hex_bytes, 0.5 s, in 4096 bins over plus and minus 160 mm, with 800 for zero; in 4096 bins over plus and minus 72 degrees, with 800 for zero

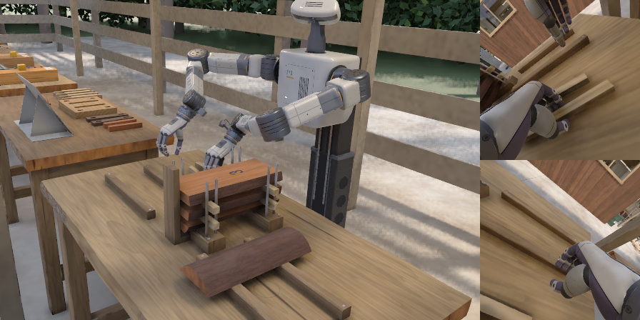R -249 590 1620, -1 100 -7, -83 -5 -56, 27, tips 15 26 125, 21 68 125, 4 68 125, -12 68 122, -27 71 109. L -87 671 1635, -10 99 -1, 77 9 63, 27, tips 14 -26 124, 21 -68 126, 4 -68 125, -13 -68 122, -28 -71 109. Base. Camera 688, 1 35 94, 100 -3 0

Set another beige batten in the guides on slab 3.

800800800800800800B6E800800800800800800800800800800800800800800800805805807800800800D748047BC7FF80086180B80A86080780085C800800860804800800800
